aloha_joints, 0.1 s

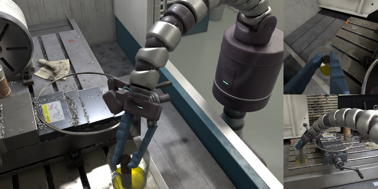R joints -3 22 -13 10 38 10 142, 811 396 132, 52 48 -71, 69 -73 0, 31. Torso joints 239. Camera 952 873 784, -31 -70 -64, -92 39 1
[-0.052, 0.381, -0.230, 0.179, 0.669, 0.181, 2.479, 0.26, 0.239]

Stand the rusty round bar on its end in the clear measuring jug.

[-0.055, 0.383, -0.226, 0.176, 0.663, 0.185, 2.486, 0.35, 0.239]
